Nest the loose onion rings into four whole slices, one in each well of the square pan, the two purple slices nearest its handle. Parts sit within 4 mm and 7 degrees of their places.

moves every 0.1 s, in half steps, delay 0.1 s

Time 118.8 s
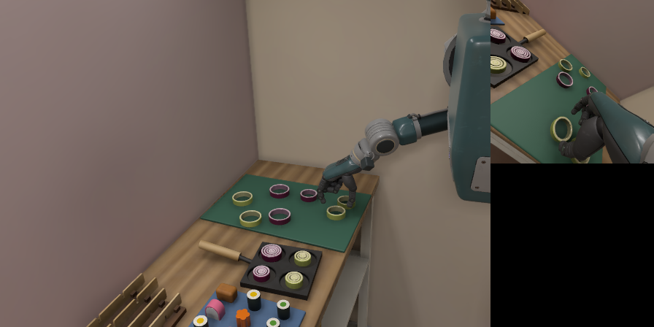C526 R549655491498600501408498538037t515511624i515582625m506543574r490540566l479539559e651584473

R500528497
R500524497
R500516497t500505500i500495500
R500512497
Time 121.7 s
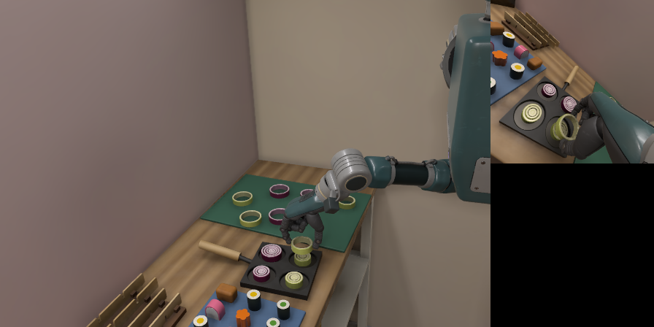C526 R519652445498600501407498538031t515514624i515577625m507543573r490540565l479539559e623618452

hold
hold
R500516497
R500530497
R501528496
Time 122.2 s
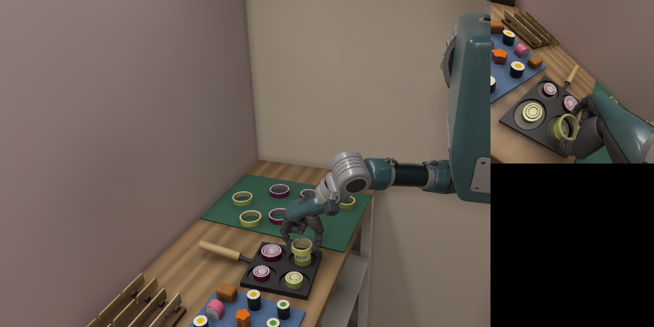C526 R519654445498600501407498538031t515514624i515577625m507543573r490540565l479539559e624618452

R501522498
R501520498
R500518497i500499500
R500514497t500501500
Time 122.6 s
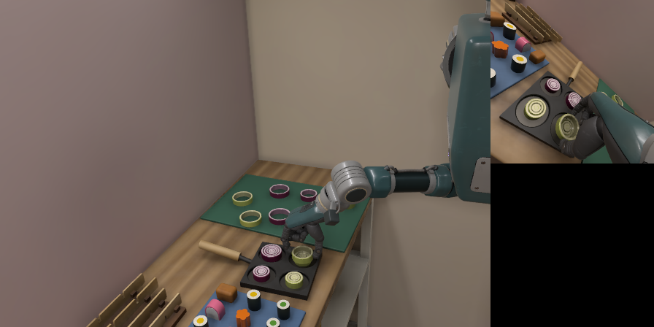C526 R519659445498600501407498538031t515514624i515577625m507543573r490540565l479539559e625618450

R500508497t500499500i500501500
R501504498t500498500i500502500
Rt500497500i500503500
hold
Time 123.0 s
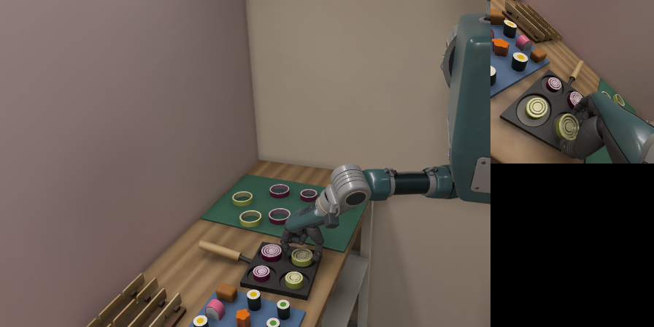C526 R519660445498600501407498538032t515514624i515579625m507543573r490540565l479539559e625619450

Rt500496500i500502500
R501502498t500496500
R502492497t500495500
R501482498
R502472504t501500500i500501500m500500501
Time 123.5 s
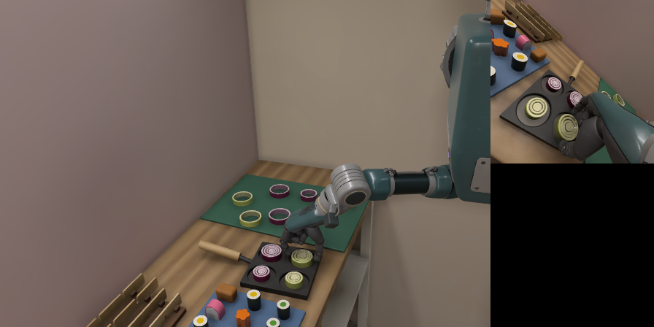C526 R519660445498600501407498538037t515511624i515581625m507543573r490540565l479539559e625619450

R502468511t500502500r500500501l500500501
R506474529e506484533
R509482549
R514488574m500500501
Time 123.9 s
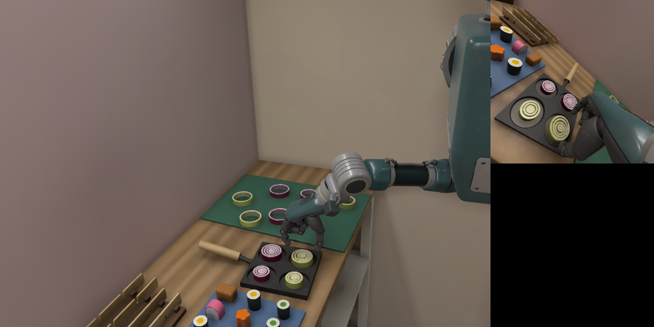C526 R520654448498600501407498538037t515511624i515582625m507543574r490540565l479539559e625617454

R517488589
R518490594
R518492594
R518496594
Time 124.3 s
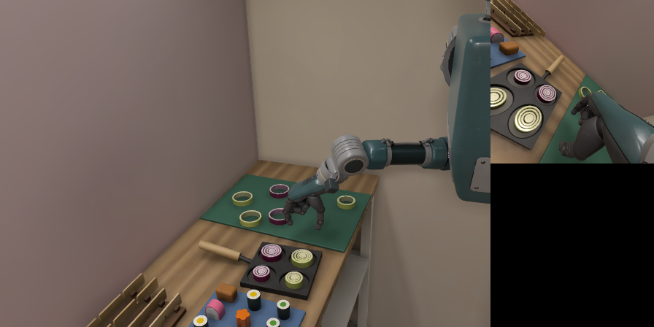C526 R523652467498600501407498538037t515511624i515582625m506543574r490540566l479539559e630608466

R518498594
R518500594
R517500593e512444548
R517504593
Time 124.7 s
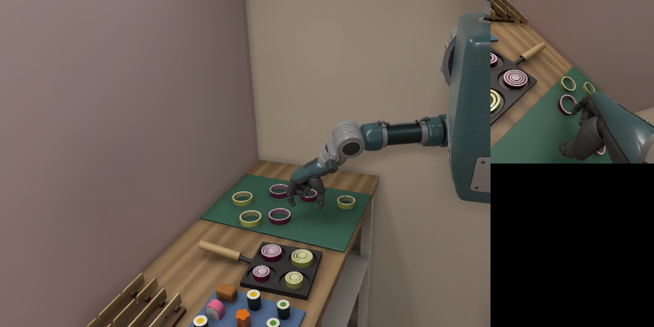C526 R527652488498600501408498538037t515511624i515582625m506543574r490540566l479539559e634598476

R517506593
R517506583
R514506569
R509506549
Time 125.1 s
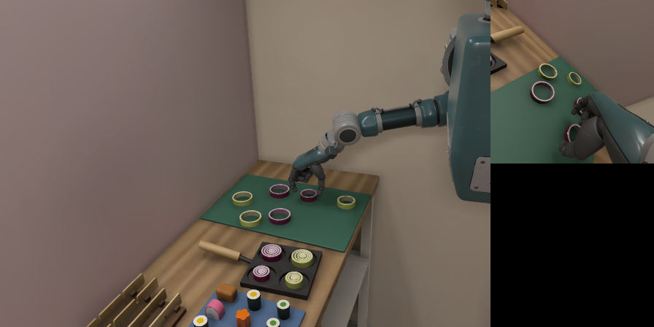C526 R531653509498600501408498538037t515511624i515582625m506543574r490540566l479539559e634587485

R506504529
R505502511
R503500502502498501500
hold
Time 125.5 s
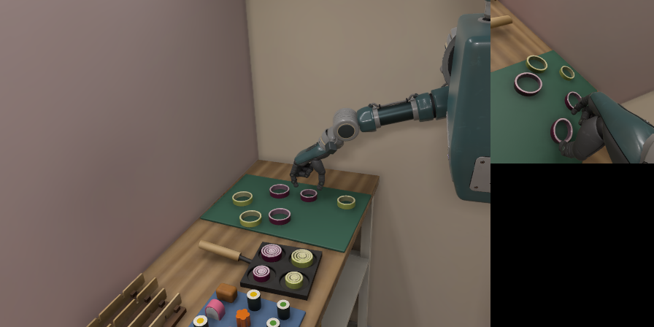C526 R533655517498600501408498538037t515511624i515582625m506543574r490540566l479539559e633584487

R502500497500500500500
hold
R502512497
R505526496
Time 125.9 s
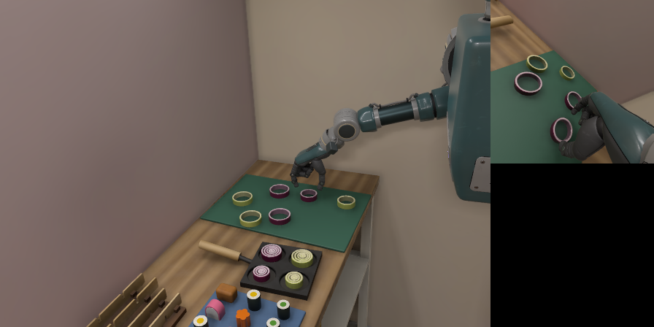C526 R533655517498600501407498538037t515511624i515582625m506543574r490540566l479539559e633584487

R505528496
R502520497t500503500i500497500
R500512497t500505500i500495500
R500508497i500495500
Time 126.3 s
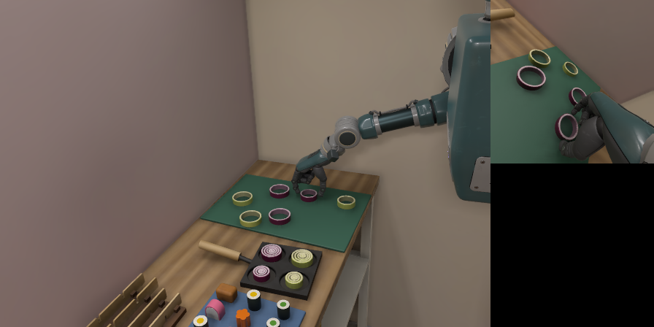C526 R534660517498600501407498538035t515512624i515581625m506543574r490540566l479539559e633587486

Rt500504500i500495500
Rt500501500i500499500
Rm500500499r500501499l500500499
Rm500500498
hold
Ri500498500
hold
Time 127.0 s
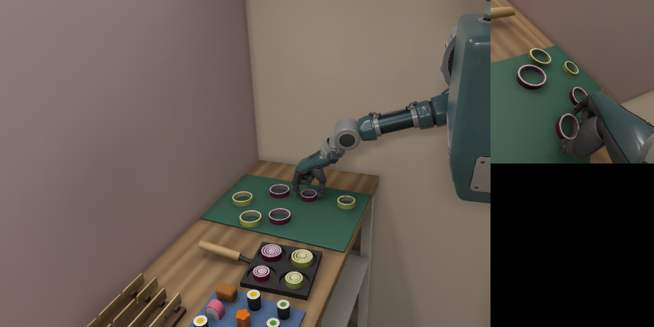C526 R533661517498600501407498538031t515514624i515578625m507543573r490541565l478539559e632588486

R502498497
hold
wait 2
R501490498
R500480497
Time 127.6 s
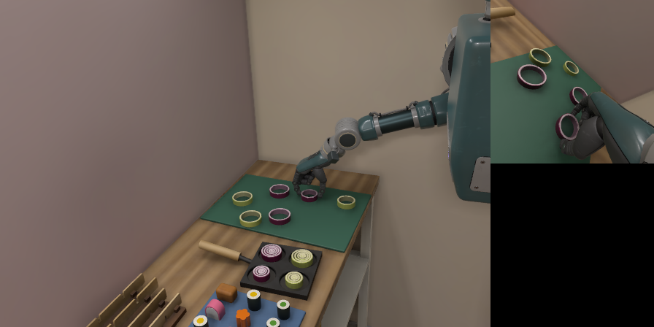C526 R534661517498600501407498538031t515514624i515578625m507543573r490541565l478539559e633587486

R497468493t500502500
R494462484
R486462465
R475464445
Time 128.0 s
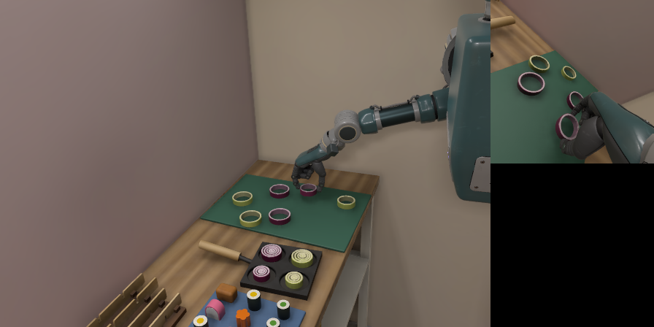C526 R533654515498600501407498538031t515514624i515578625m507543573r490541565l478539559e634585487

R466474424
R459484406
R455490399
R455494399
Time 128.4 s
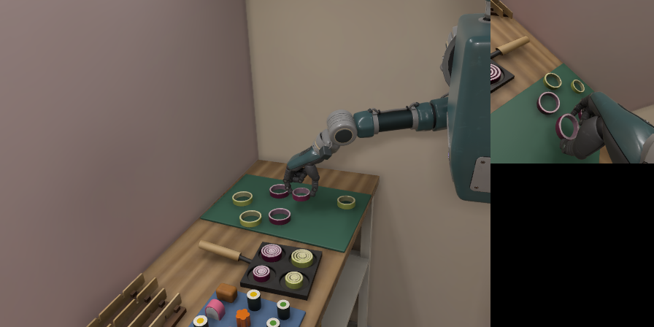C526 R525649498498600501407498538031t515515624i515578625m507543573r490541565l478539559e631591483

R455496401
R455498401
R455500401
R455500401
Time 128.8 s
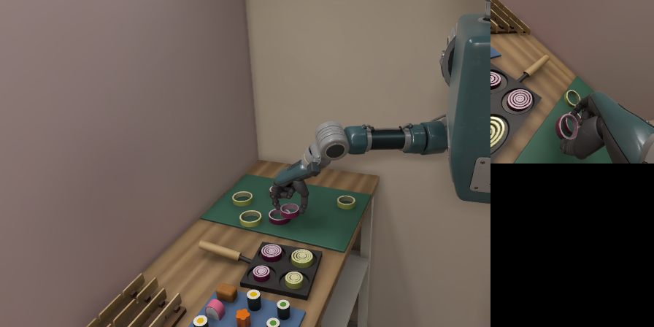C526 R514649476498600501407498537031t515515624i515578625m507543573r490541565l478539559e622605475

R455502399
R455504399500502500500
R456506400
R457508402
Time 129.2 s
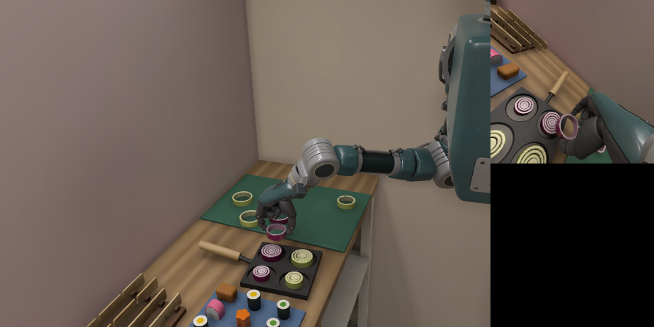C526 R504649454498600501408498538031t515515624i515578625m507543573r490541565l478539559e609617464

R461508413
R466508427
R477506446
R486504465
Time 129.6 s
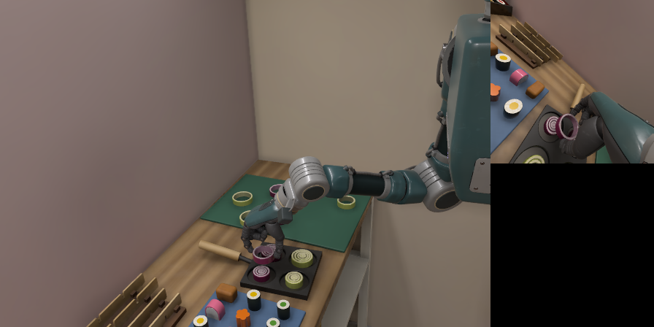C526 R496651437498600501407498538031t515515624i515578625m507543573r490541565l478539559e598623451

R494502481
hold
hold
R501500498
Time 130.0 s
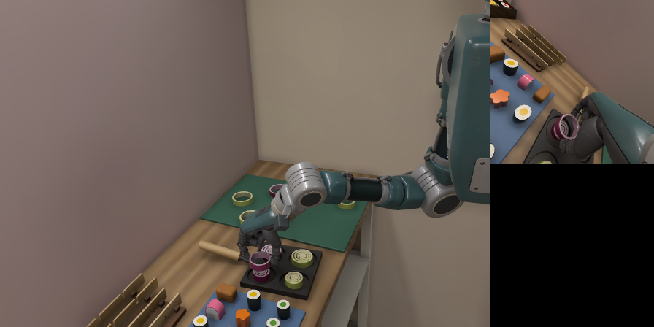C526 R494651434498600501408498538031t515515624i515578625m507543573r490541565l478539559e596624448

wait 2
R501514498
R502528501
R502528501
R501522498
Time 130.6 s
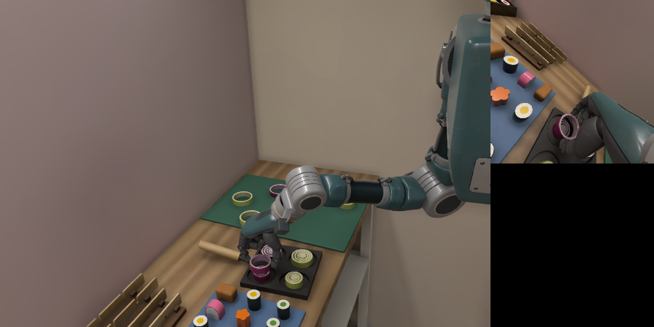C526 R494655434498600501407498538031t515515624i515578625m507543573r490541565l478539559e596625448

R501520496
R502520497t500501500
R501514498i500499500
R501508498t500499500i500501500
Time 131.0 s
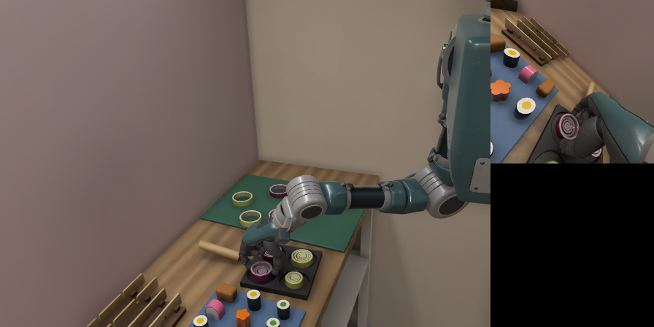C526 R494660434498600501407498538031t515514624i515578625m507543573r490541565l478539559e598625447

Rt500498500i500502500
Rt500498500i500503500
Rt500497500
Rt500497500
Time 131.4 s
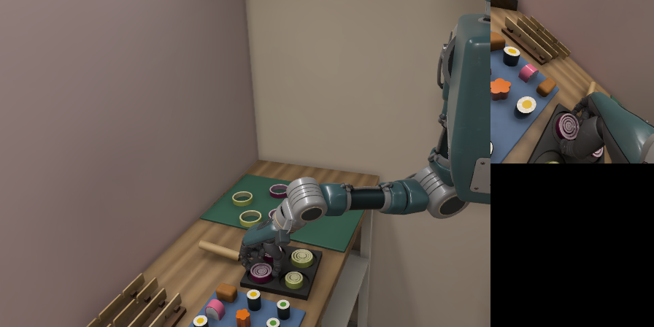C526 R494660434498600501407498538033t514514624i515580625m507543573r490541565l478539559e598625447

R501500498t500496500
R501492498
R501482498
R504472501t501500500i500501500m500500501
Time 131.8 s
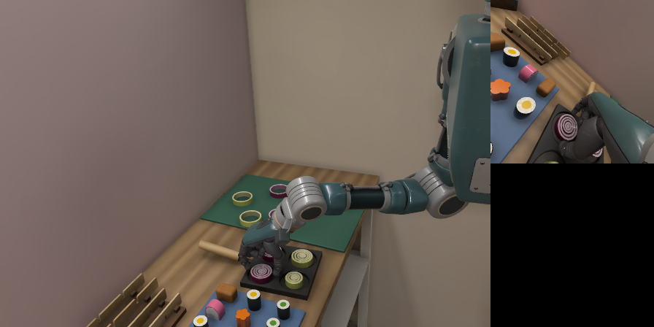C526 R494659434498600501407498538037t514511624i515581625m507543573r490541565l478539559e598625447

R510468507r500500501l500500501
R522474521500502500500e517492524
R536484536t500501500m500500501
R553490553500504500500
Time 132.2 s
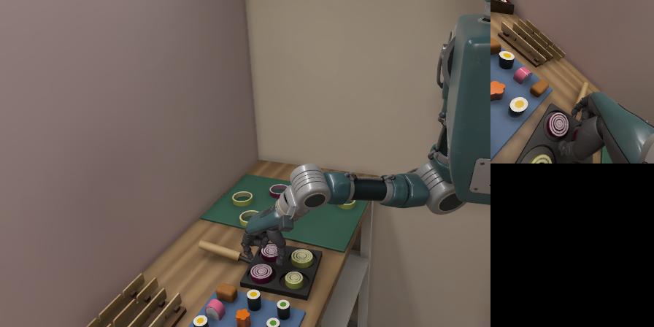C526 R498654438498600501408498539037t515511624i515582625m506543573r490541566l478539559e599624450

R564490565500506500500l501500500
R569490569
R569492569500504500500
R566494569502506501500e575452546
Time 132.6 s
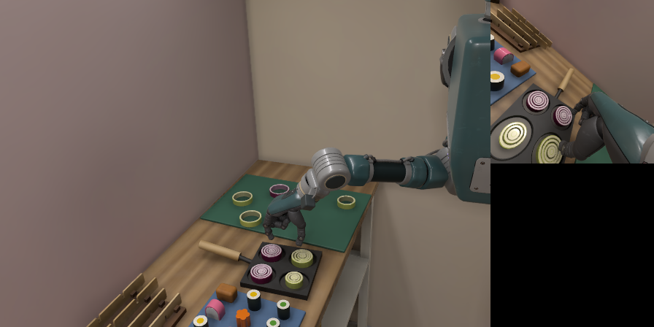C526 R511652452498600501409498542036t515511624i515582625m506543574r490541566l479539559e613618459

R566496569503506500500
R566498569501504498500
R567498568500504500500
R569498569500506500500
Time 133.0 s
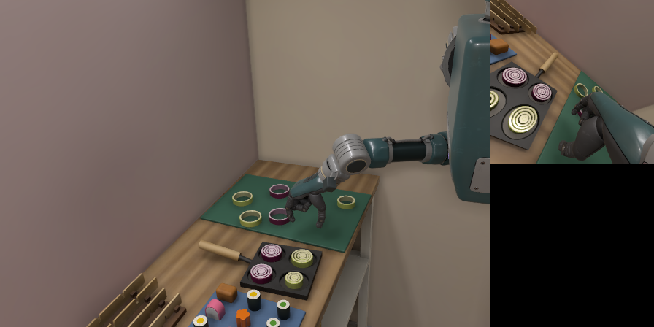C526 R526651468498600501411498545036t515511624i515582625m506543574r490541566l479539559e630607468

R568500571500506500500
R566504569501506498500
R566506569501506498500
R566506569e549428513
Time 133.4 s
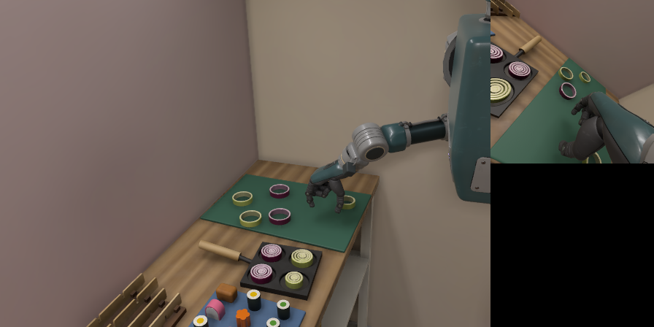C526 R541652484498600501413498549036t515511624i515582625m506543574r490541566l479539559e644592473

R564506568502504501500e542432510
R557506561502506501500
R550506551
R536506536501502498500
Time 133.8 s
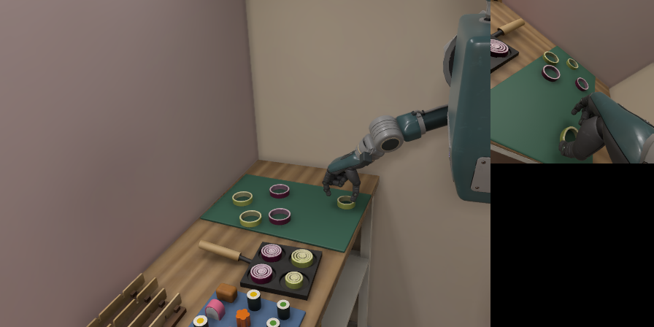C526 R554654498497600501415497552036t515511624i515582625m506543574r490541566l479539559e653579475

R523504524501502498500
R510502510
hold
hold
